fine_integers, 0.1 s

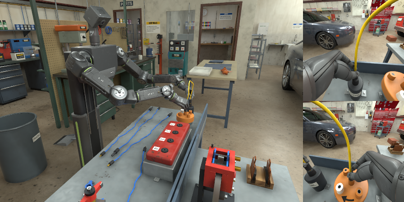R 637 132 164, 10 63 -77, 99 -13 2, 0, tips 14 30 105, 14 46 106, 6 36 63, -9 34 55, -18 33 50. L 637 296 166, 29 -56 -77, -91 -42 -3, 0, tips 13 -31 105, 14 -47 106, 5 -36 62, -8 -34 56, -18 -33 50. Base. Camera 894 -1053 647, -37 86 -35, 92 39 -2
63653,13181,16408,-19609,-17261,-7232,0,1369,2973,10503,1375,4565,10614,561,3644,6280,-862,3417,5548,-1757,3304,5036,63695,29614,16597,22509,-14478,8281,0,1324,-3063,10480,1360,-4720,10596,549,-3625,6196,-798,-3398,5564,-1800,-3278,5008,0,0,0

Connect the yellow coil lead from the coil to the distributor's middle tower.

63597,13156,14534,-19646,-17632,-7750,57,1271,3274,10474,1490,3806,10413,559,3645,6292,-866,3415,5538,-1723,3308,5058,63623,29618,14807,22611,-14835,8733,0,1327,-3746,10319,1461,-4034,10387,545,-3680,6182,-798,-3398,5467,-1789,-3282,4952,-4,0,1
